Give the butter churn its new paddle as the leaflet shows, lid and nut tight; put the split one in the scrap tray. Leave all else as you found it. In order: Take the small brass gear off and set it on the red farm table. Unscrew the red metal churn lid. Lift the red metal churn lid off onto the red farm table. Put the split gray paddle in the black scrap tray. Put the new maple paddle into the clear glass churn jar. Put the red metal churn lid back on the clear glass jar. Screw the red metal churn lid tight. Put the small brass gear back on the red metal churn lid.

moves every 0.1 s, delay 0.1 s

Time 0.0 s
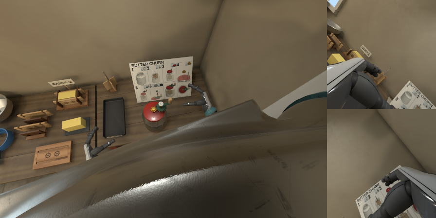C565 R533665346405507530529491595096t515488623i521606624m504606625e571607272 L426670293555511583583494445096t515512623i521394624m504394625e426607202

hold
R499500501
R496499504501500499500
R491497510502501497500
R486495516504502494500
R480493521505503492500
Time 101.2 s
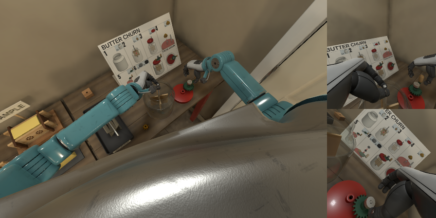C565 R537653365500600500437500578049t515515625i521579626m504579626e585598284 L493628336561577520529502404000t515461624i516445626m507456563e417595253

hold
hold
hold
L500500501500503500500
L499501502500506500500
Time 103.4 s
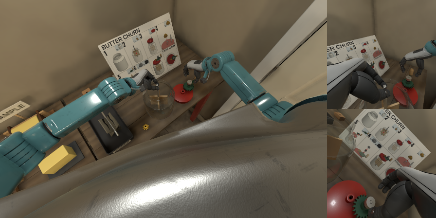C565 R537653365500600500437500578049t515515625i521579626m504579626e585598284 L492629337563577505505502400000t515464625i516443626m507456563e410587260

L487485498500499499500t500510500i499490499m500501505
L480488489500493497500t500515500i499485499m500501504
L475493480501486496500t500518500i499482500m499500507
L476502473501481494500t500518500i500482500
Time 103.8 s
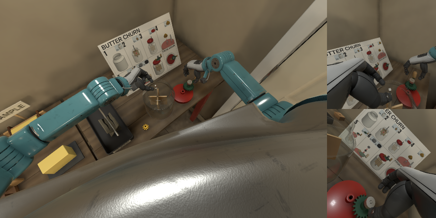C565 R537653365500600500437500578049t515515625i521579626m504579626e585598284 L485623334565576510513502401016t515475624i515431625m507457567e405586256

L479509472502479493500t500518500i500482500m500500506
L480514472502478493500t500519500i500482500m500500504e508526446
L482517473502478494500t500519500i500482500
L486526476501478495500t500518498i500483498
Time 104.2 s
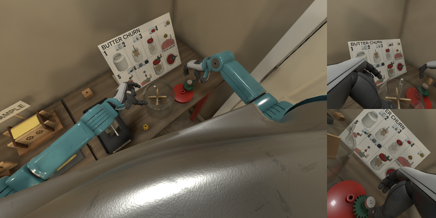C565 R537653365500600500437500578049t515515625i521579626m504579626e585598284 L476627323565569532543501410050t515498625i515408626m506457573e404597235

R500501500 L492536480501479496500
R501509500 L500545489500483498500e539517469
R501517500500501500500 L507549497500488500500e539513485
R501521500 L509549501499491501500e538511494
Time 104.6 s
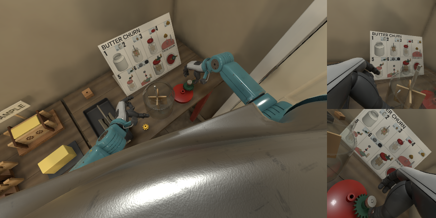C565 R537655366500600500437500578049t515515625i521579626m504579626e585598285 L473643318557566549565500424071t515512623i515395624m506457574e417606217

R500521500 L509545501499493501500e536509498
R500519500 L508534500499495501500
R500516500 L505523500499497500500
R500509500 L503511500500498500500
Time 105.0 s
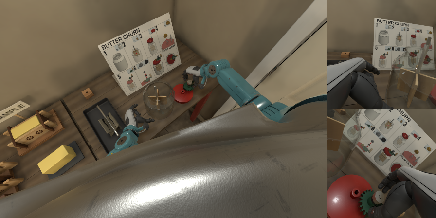C565 R537664365500600500437500578049t515515625i521579626m504579626e582600284 L476659318552567553572499430072t515512623i515395623m506457574e431609215

hold
L500500500
hold
hold
hold
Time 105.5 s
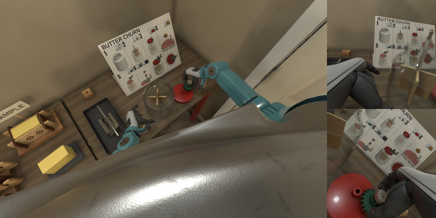C565 R537665365500600500437500578049t515515625i521579626m504579626e582600284 L476661318551567554573500431072t515512623i515395623m506457574e434609215

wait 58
Rt500503500i500499500m500498500
Rt500506500i500495500m500494500
Rt500506500
Rt500506500i500495500m500494500
Rt500505500i500494500m500494500
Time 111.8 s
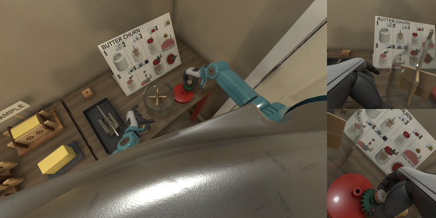C565 R537665365500600500437500578039t515520625i521574626m504574626e582600284 L476661318551567554573500431072t515512623i515395623m506457574e434609215

Rt500505500i500494500m500494500
Rt500505500i500494500m500494500
Rt500506500i500494500m500494500
Rt500506500i500494500m500494500
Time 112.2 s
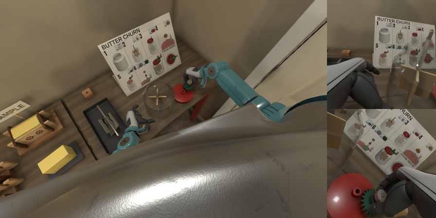C565 R537665365500600500437500578026t515526625i521568626m504566626e582600284 L476661318551567554573500431072t515512623i515395623m506457574e434609215

Rt500506500i500494500m500494500
Ri500499500m500494500
Rt500504499i500497499m500499499
Rt501516494i499489496m500496497
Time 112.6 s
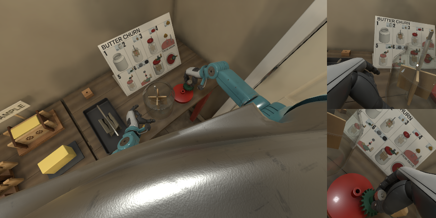C565 R537665365500600500438500578018t515530625i521564626m504561626e582600284 L476661318551567554573500431072t515512623i515395623m506457574e434609215

Rt503527489i499482493m500493495
Rt503527489i499481493m500491496
hold
Rt502526490
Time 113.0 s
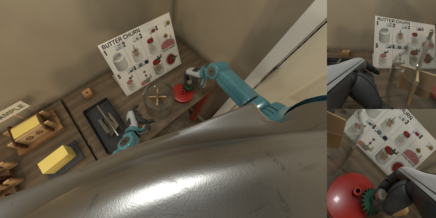C565 R537665365500600500438500578014t516533624i522563625m503561625e581600284 L476661318551567554573500431072t515512623i515395623m506457574e434609215

R499498500t502526489i498481493
R499496500t502527489
R500494500t503528488i498480492m501491496
R501493500
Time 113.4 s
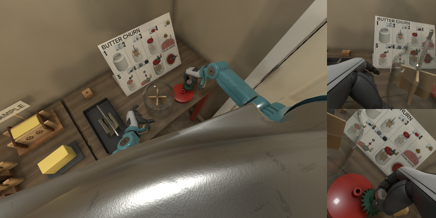C565 R537665365500600500437500578014t515533624i522563625m503560625e582600284 L476661318551567554573500431072t515512623i515395623m506457574e434609215

R500492500t503528488i498479492
R500491500
R500492500
hold
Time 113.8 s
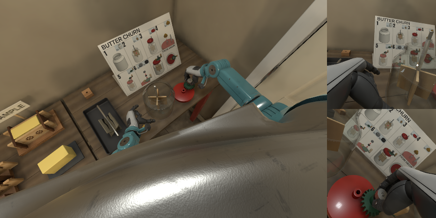C565 R537662365500600500438500578014t516533624i520563625m503560625e583599284 L476661318551567554573500431072t515512623i515395623m506457574e434609215

hold
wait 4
Rt501528488
hold
hold
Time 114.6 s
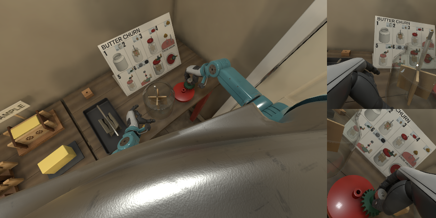C565 R537662365500600500437500578014t515533624i520563625m503561625e583599284 L476661318551567554573500431072t515512623i515395623m506457574e434609215

hold
hold
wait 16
Rt501528488i500478491
hold
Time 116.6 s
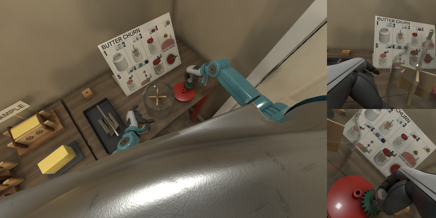C565 R537662365500600500437500578014t515533624i520563625m503561625e583599284 L476661318551567554573500431072t515512623i515395623m506457574e434609215

hold
hold
hold
hold
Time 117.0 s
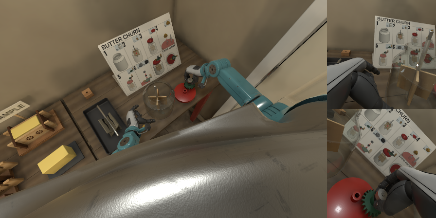C565 R537662365500600500437500578013t512534624i522562625m503562625e583599284 L476661318551567554573500431072t515512623i515395623m506457574e434609215

hold
Rt506527489m501489496
hold
hold
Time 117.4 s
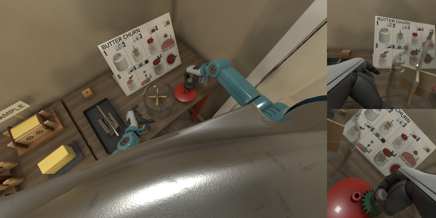C565 R537662365500600500437500578013t511534624i522562625m503562625e583599284 L476661318551567554573500431072t515512623i515395623m506457574e434609215

hold
hold
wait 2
Rt506528488
hold
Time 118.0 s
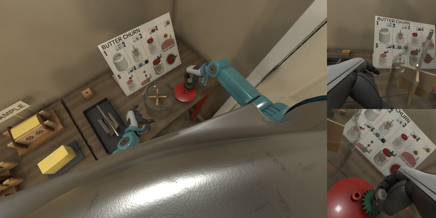C565 R537662365500600500437500578013t512533624i522562625m503561625e583599284 L476661318551567554573500431072t515512623i515395623m506457574e434609215

hold
hold
hold
hold
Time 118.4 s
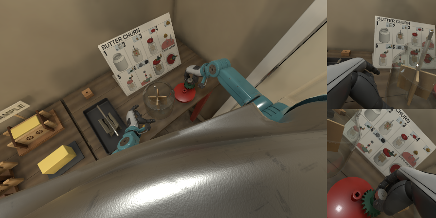C565 R537662365500600500437500578013t513533624i522562625m503561625e583599284 L476661318551567554573500431072t515512623i515395623m506457574e434609215

Rt506528488
hold
hold
hold
hold
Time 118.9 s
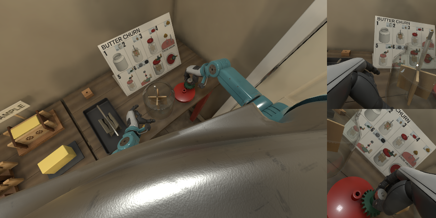C565 R537662365500600500437500578013t515533624i522562625m503560625e583599284 L476661318551567554573500431072t515512623i515395623m506457574e434609215

hold
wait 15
Rt505528488i497478490
hold
hold
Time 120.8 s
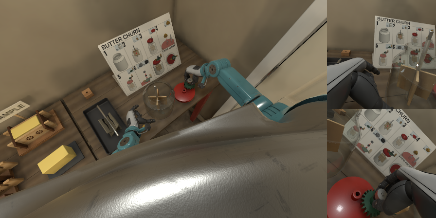C565 R537662365500600500437500578014t515533624i521562625m503560625e583599284 L476661318551567554573500431072t515512623i515395623m506457574e434609215

Rt502529488i503479492
hold
Rt497528488m502493497
Rt497528488i499478491
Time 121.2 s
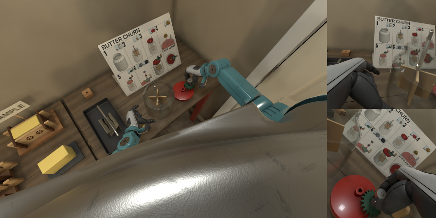C565 R537662365500600500438500578013t520533624i521562625m503559624e583599284 L476661318551567554573500431072t515512623i515395623m506457574e434609215

hold
hold
hold
hold
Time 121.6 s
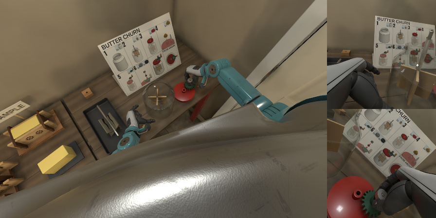C565 R537662365500600500437500578014t516533624i519562625m504561625e583599284 L476661318551567554573500431072t515512623i515395623m506457574e434609215

hold
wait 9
Rt500528488
hold
hold
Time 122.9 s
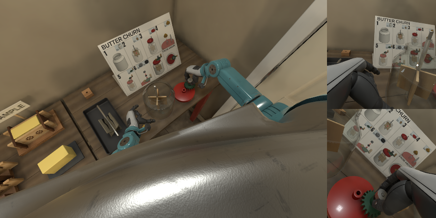C565 R537662365500600500437500578014t515533624i519562625m504561625e583599284 L476661318551567554573500431072t515512623i515395623m506457574e434609215

hold
hold
hold
hold
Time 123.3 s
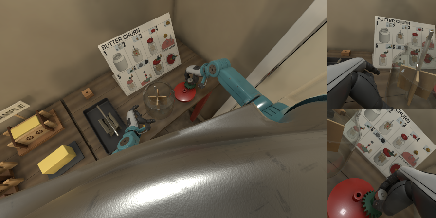C565 R537662365500600500437500578014t513532624i519562625m504561625e583599284 L476661318551567554573500431072t515512623i515395623m506457574e434609215

hold
hold
hold
hold
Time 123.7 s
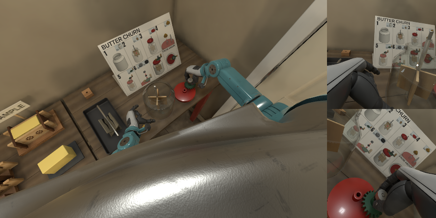C565 R537662365500600500437500578014t513532624i519562625m504561625e583599284 L476661318551567554573500431072t515512623i515395623m506457574e434609215

hold
Rt503528489i501479491m500489495
hold
hold
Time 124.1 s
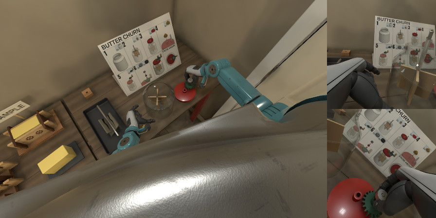C565 R537662365500600500438500578014t513532624i520562625m504561625e583599284 L476661318551567554573500431072t515512623i515395623m506457574e434609215

R500501500
R500504500
R499506500
R499506500
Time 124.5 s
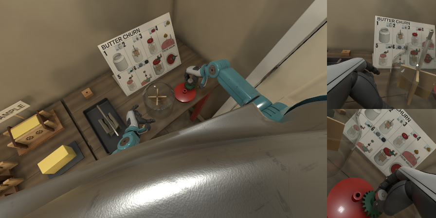C565 R537663365500600500438500578014t513532624i521561625m504561625e583599284 L476661318551567554573500431072t515512623i515395623m506457574e434609215

R500505500
R500503500
Rt505529488i499481492
hold
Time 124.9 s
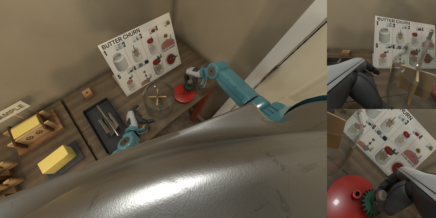C565 R537665365500600500438500578014t512532624i521560625m504561625e582600284 L476661318551567554573500431072t515512623i515395623m506457574e434609215

hold
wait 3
R500501500t504521493i499487495m501493497
Rt501506499i500496499m500498499
Rt500499500i500501500m500501500
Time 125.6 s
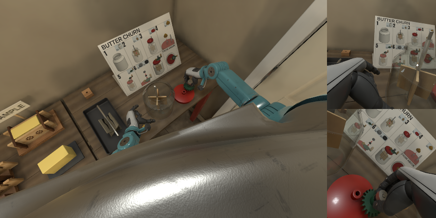C565 R537666365500600500438500578014t513532624i521561625m504561625e581600284 L476661318551567554573500431072t515512623i515395623m506457574e434609215

Rt500499500i500501500m500502500
Rt500499500i500502500m500502500
Rt500499500i500502500m500502500
Rt501494499i500507500m500506500
